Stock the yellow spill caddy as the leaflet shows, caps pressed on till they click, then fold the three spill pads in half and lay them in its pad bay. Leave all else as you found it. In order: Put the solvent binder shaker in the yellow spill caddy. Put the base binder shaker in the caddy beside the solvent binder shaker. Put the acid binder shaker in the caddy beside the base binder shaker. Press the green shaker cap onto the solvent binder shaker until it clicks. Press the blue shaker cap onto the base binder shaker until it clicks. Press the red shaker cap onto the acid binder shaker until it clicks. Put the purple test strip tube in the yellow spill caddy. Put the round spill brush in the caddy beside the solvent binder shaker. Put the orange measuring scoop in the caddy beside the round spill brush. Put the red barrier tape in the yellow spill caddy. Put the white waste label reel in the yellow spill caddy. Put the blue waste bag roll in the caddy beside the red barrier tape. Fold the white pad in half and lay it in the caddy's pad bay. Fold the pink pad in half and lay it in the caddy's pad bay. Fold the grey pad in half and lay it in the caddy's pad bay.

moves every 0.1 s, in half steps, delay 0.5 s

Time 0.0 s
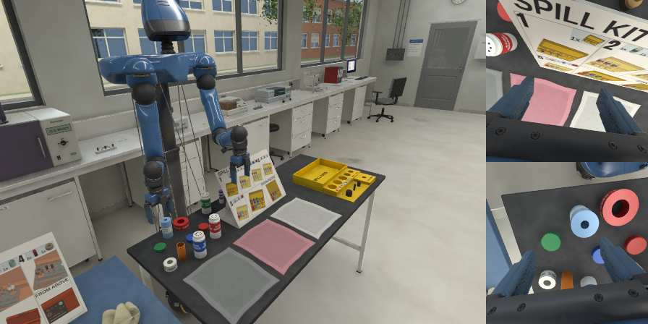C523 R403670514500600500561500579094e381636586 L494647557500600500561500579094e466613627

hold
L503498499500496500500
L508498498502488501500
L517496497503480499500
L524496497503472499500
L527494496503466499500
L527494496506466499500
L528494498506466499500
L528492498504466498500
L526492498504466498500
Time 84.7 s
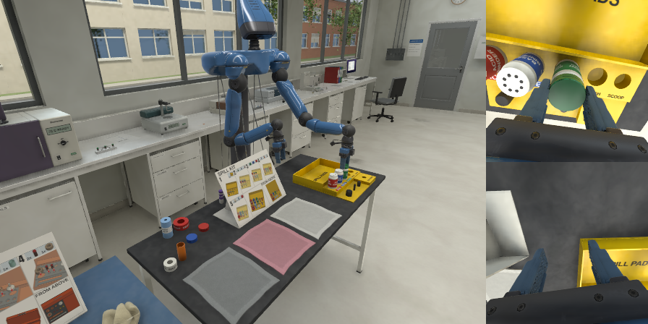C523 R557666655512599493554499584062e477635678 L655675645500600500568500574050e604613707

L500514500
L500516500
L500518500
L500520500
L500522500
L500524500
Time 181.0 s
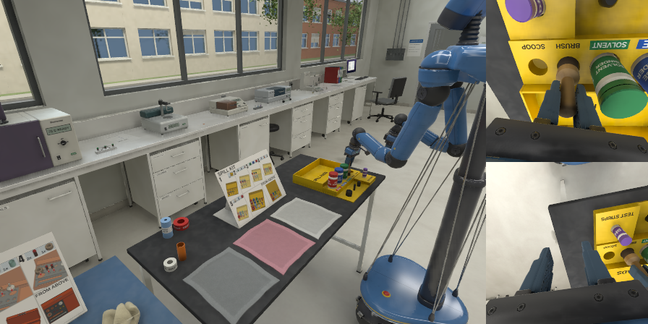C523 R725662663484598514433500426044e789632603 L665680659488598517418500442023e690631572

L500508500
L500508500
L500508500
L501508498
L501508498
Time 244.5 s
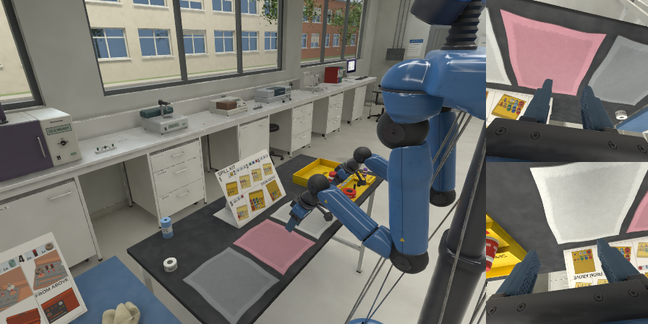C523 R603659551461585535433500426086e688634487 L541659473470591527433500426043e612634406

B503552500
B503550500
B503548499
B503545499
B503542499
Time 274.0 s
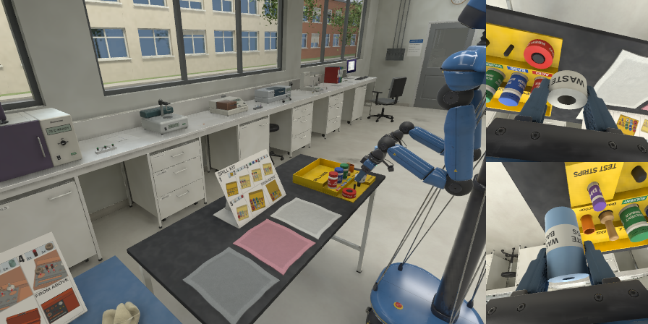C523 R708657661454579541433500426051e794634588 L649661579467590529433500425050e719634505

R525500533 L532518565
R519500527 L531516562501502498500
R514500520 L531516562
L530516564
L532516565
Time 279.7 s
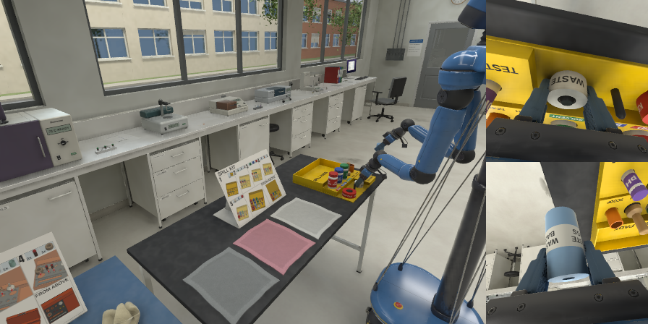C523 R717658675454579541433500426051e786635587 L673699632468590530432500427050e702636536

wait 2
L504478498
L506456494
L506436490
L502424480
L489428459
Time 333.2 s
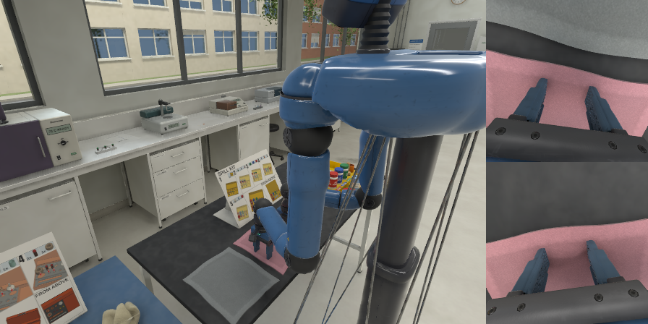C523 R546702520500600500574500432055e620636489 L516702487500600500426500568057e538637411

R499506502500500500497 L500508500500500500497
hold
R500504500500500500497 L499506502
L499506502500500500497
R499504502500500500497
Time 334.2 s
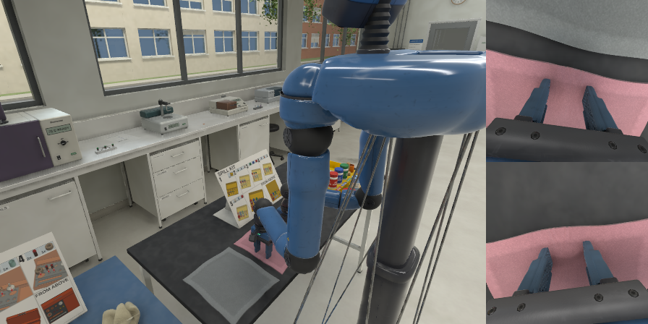C523 R546702520500600500574500432046e620636489 L516702487500600500426500568050e538637411

R500504500498500499497 L500506500498500499497
hold
R499504502500500500497 L500506500500500500497
L500506500
R502506501500500500497 L500506500500500500497
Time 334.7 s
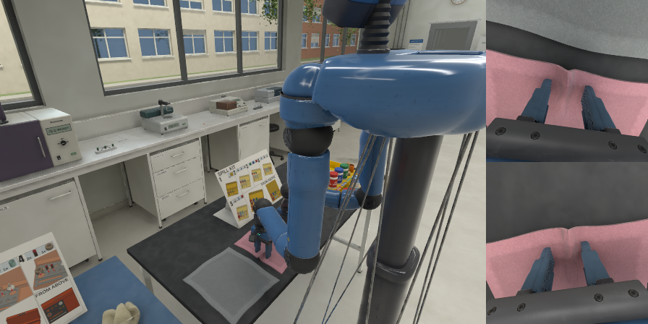C523 R546702520500600500574500432042e620636489 L516702487500600501426500568047e538637411

hold
R502504501500500500497 L500506500500500500497
hold
R500506500500500500497 L498506499500500500497
hold
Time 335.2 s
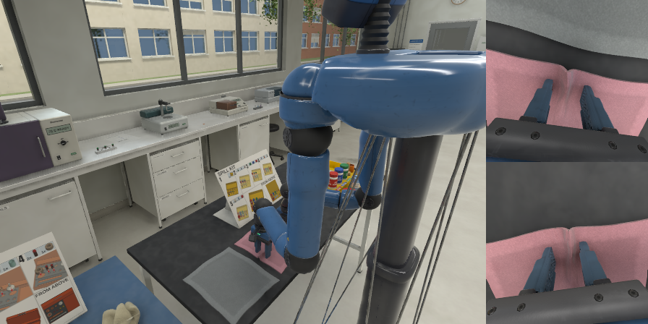C523 R546702520500600500574500432035e620636489 L516702487500600500426500568041e538637411

R500504500501500498497 L500506500498500499497
hold
R499506502498500499497 L498506499500500500497
hold
R499504502500500500497 L501506498500500500497
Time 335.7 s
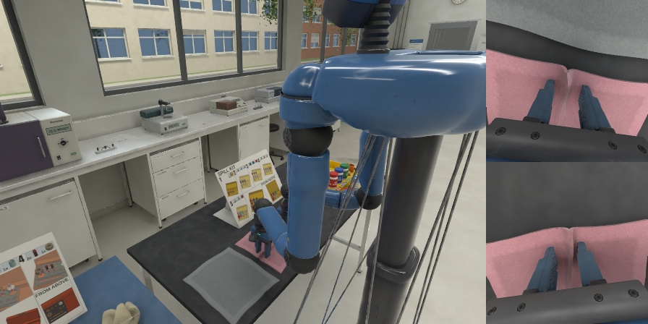C523 R546702520499600500574500432032e620636489 L516702487500600501426499568038e538637411

hold
R502504501500500500497 L498506499500500500497
hold
R500504500500500500497 L500506500498500499497
hold
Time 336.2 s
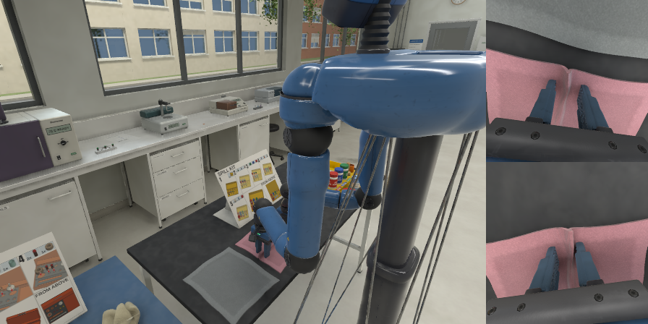C523 R546702520500600500574500432026e619636489 L516702487500600500426500568032e538637411

R500506500500500500497 L498506499500500500497
hold
R502504501500500500497 L501504498500500500497
L501506498
R500504500501500498497 L500506500500500500497
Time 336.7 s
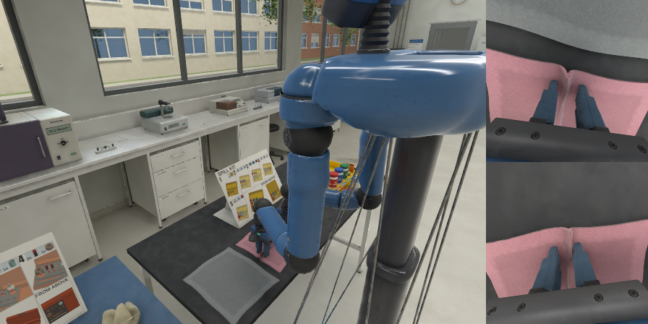C523 R546702520500600500574500433022e620636489 L516702487500600500426500568029e538637411

hold
R499504502498500499497 L498506499498500499497
hold
R499506502500500500497
L500506500500500500497
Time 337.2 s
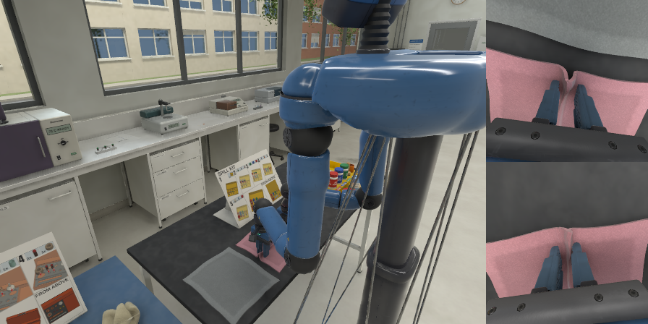C523 R546702520499600500574500433017e620636489 L516702487500600501426499568024e538637411

R499504502
L501506498500500500497
R499504502500500500497
L499506497498500499497
R499504502500500500497
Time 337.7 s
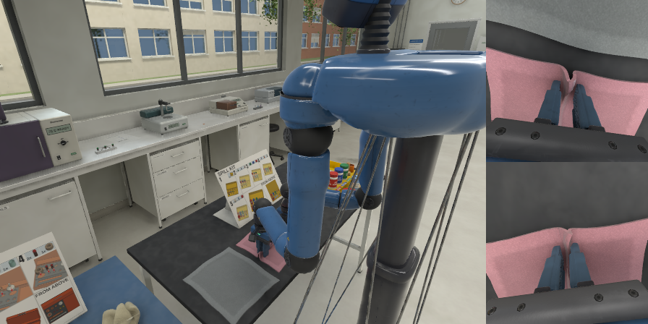C523 R546702519500600500574500433013e620636489 L516702487500600500426500568020e538637411

L500506500500500500497
hold
hold
hold
hold
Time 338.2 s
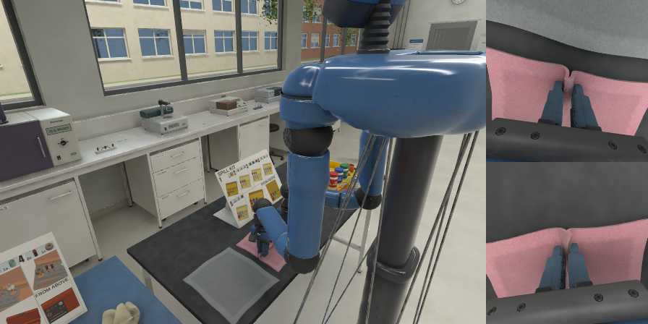C523 R547702519500600500574500433010e620636489 L516702487500600500426500568016e538637411

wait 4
R499506502500500500495 L498506499498500499493
R499506502500500500495 L498506499498500499493
R498504503502500501495 L501506498500500500493
R499506502
hold
L498506499498500499495
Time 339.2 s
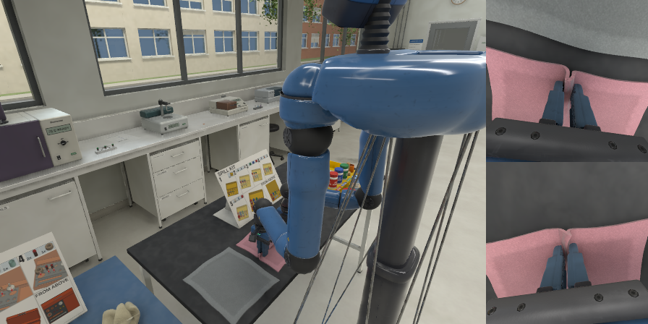C523 R547702519500600500574499433010e620636489 L516702487500600501426499567015e538637411

L498506499498500499495
hold
hold
hold
hold
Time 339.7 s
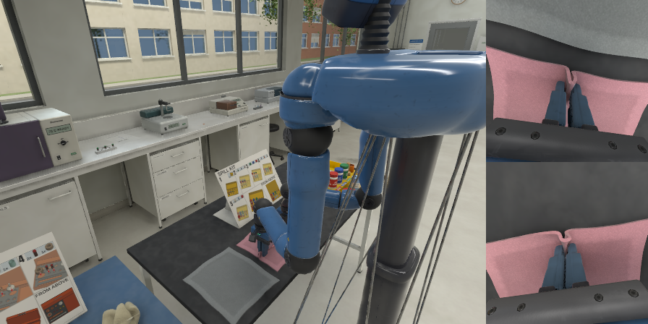C523 R546702520500600501574501433006e620636489 L516702487500600501426499567009e539637410

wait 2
R499496502 L500494500
R501482503 L500480500
R501468503 L499466497
R500456500498502499490 L498452499
R500450500 L500446500
R499450502500500500500 L499446502501502503490
R498450503503500502500 L496446503503502504500
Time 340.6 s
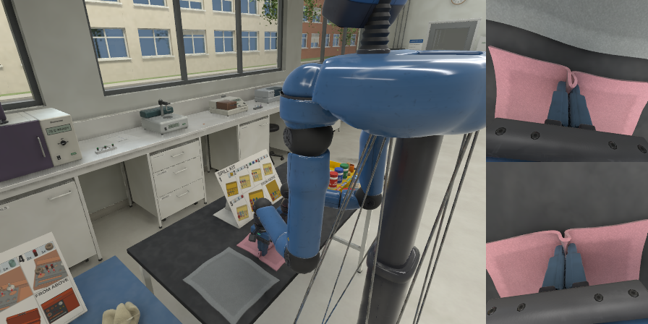C523 R546701520500600501574501433005e620636489 L516701487500600500426500567006e538637411

R495450504504500505500 L493446505504500505500
R494452506504500505500 L492448507505500507500
R493452508506500506500 L493448508505502507500
R493452508506502506500 L492450509505502507500
R494452510506502506500 L492452514505500507500
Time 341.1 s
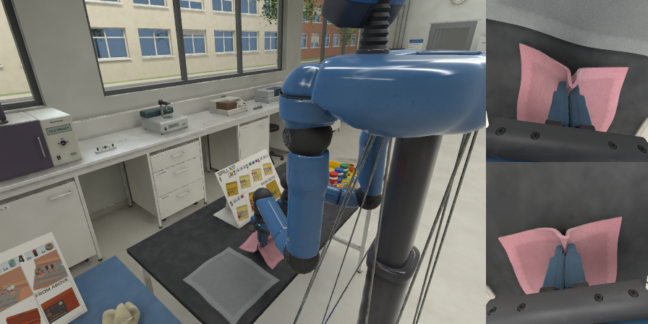C523 R546690520500600500573500432005e620636489 L516689487500600501426499568006e538637410

R493456517506500506500 L493456521505500507500
R493462521504500505500 L492462527506500506500
R492466527504500505500 L491466536506500506500
R491468532506500506500 L491470541506500506500
R490472538506500506500 L491474545506500506500
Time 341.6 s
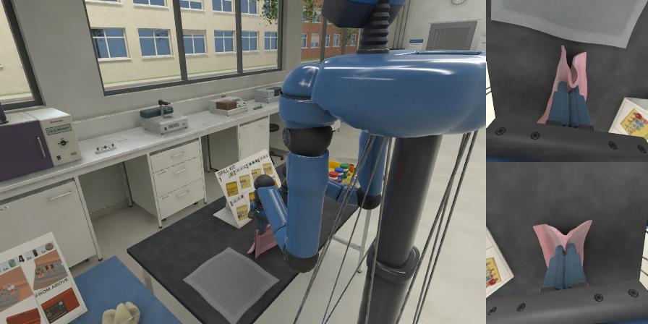C523 R545676522495600504573507432004e619636489 L514674489494600506427492568005e538637412

R493476542506500506500 L491474548506500506500
R492476543506502506500 L490474550505500507500
R491476545506502506500 L490474550505502507500
R491478545504500505500 L491474548506502506500
R491478545504500505500 L490474547506500506500
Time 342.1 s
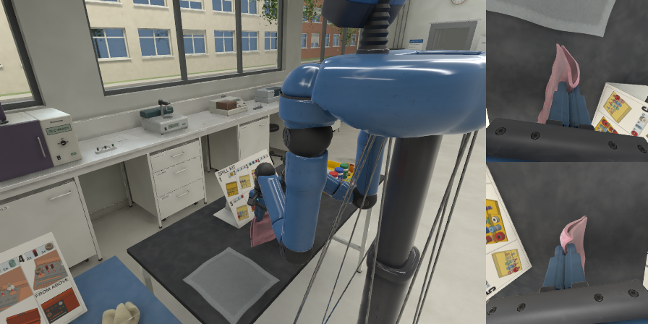C523 R542665528490599509572514432004e615637490 L511664498488599511428484567005e536637420

R491476545506500506500 L490474547506500506500
R492476543506500506500 L491474545506500506500
R492476543506500506500 L493480537506500506500
R492478543506500506500 L496486528
R494482536504500505500 L499492513
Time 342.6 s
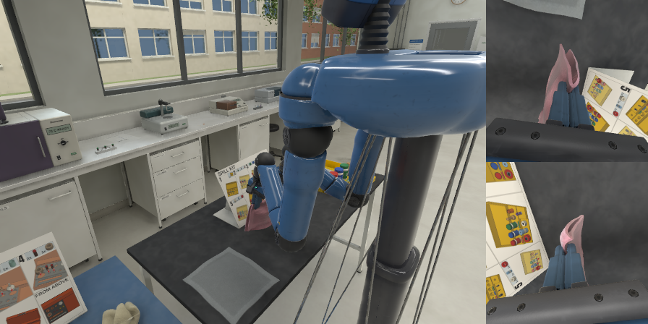C523 R540659540485598513571520433004e609637494 L509656511483597515429477567005e534635432

R495486525503500502500 L499496502502500501500
R496492511503500502500
hold
hold
L500500500
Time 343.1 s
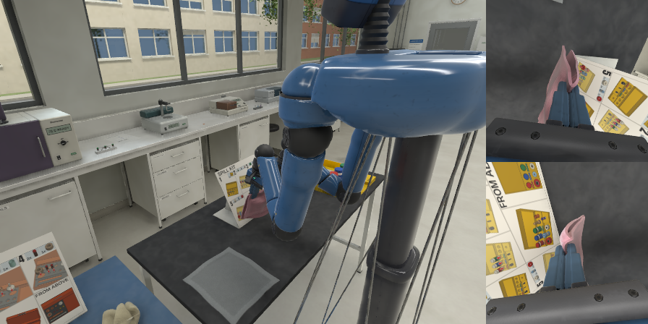C523 R538652553480596518570527434004e603636499 L507651522479596519430471566005e532632441

R502500501
hold
hold
hold
B500498500
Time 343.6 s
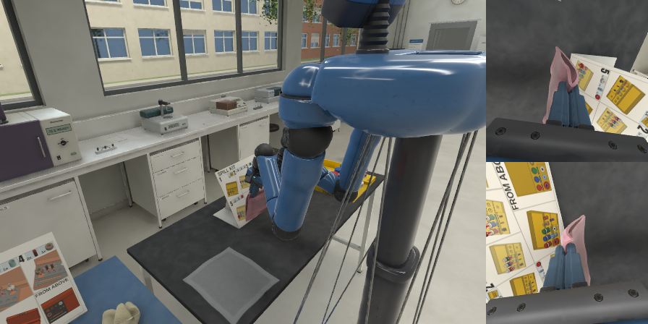C523 R537651556479596519570529434004e601636501 L506650523479596520430471566005e532632442

B500494500
B500489500
B500484500
B500479500
B500474500
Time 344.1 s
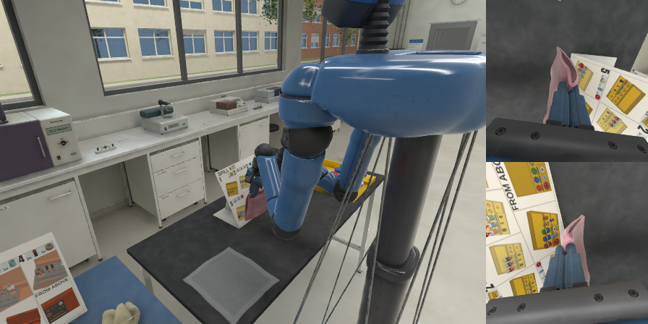C523 R537651556479596519570529434004e601636500 L506650523479596520430471566005e532632442

B500470500
B501467500
B501463500
B500459500
B500456500
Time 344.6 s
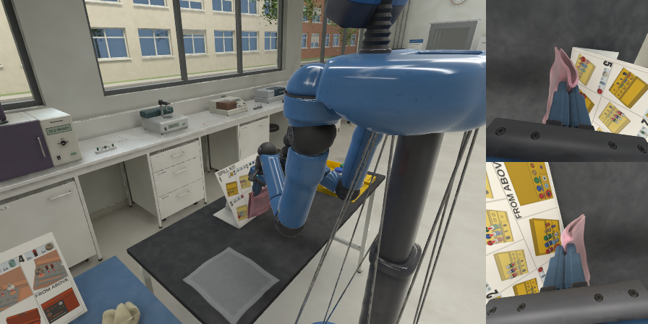C523 R541651561479596519570529434004e606636505 L511650527479596520430471566005e537632447

B501453500
B501450500
B500447500
B500445500
B501444501
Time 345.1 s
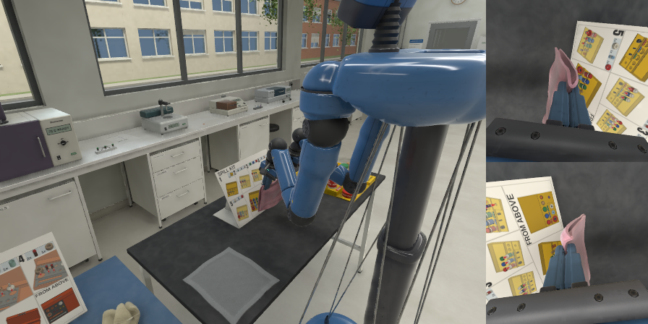C523 R554651575479596519570529434004e619636520 L524650542479596520430471566005e550632461

B501442501
B500441500
B500441500
B501440500
B501440500
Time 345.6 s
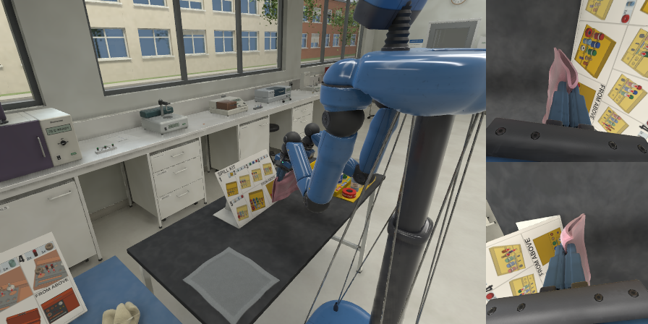C523 R574651596479596519570529434004e638636541 L543650563479596520430471566005e569632482

B500441500
B500443500
B501444500
B501445500
B500447500
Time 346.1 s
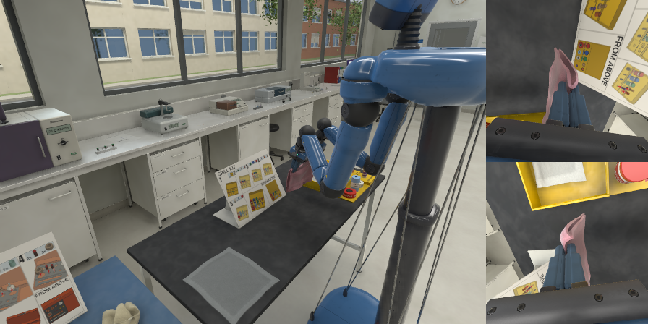C523 R595651620479596519570529434004e660636565 L565650587479596520430471565005e591632506

B500450500
B501453500
B501456500
B500460500
B500463501
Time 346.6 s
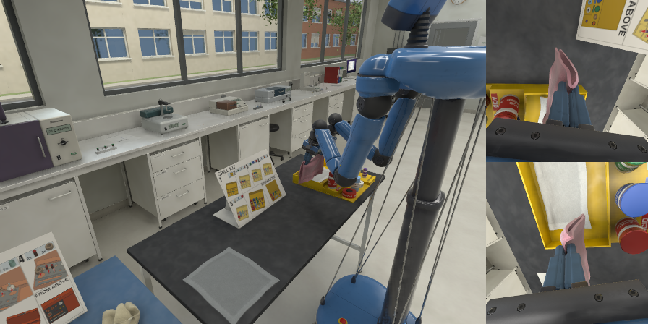C523 R617651644479596519570529434004e682636589 L587650611478596520430471566005e612632530

B500467501
B500471500
B500476499
B501480500
B501485500
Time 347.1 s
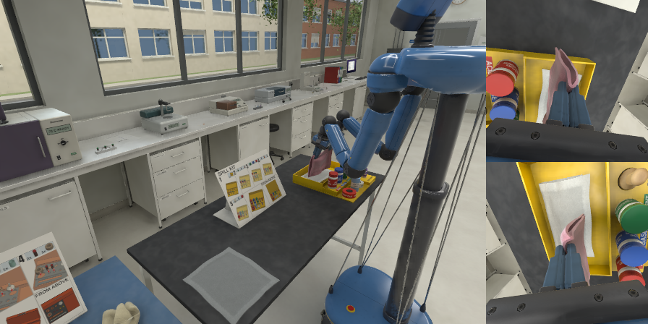C523 R634651664479596519570529434004e699636608 L604650630478596520430471566005e630632549

B500489500
B500494500
hold
hold
hold
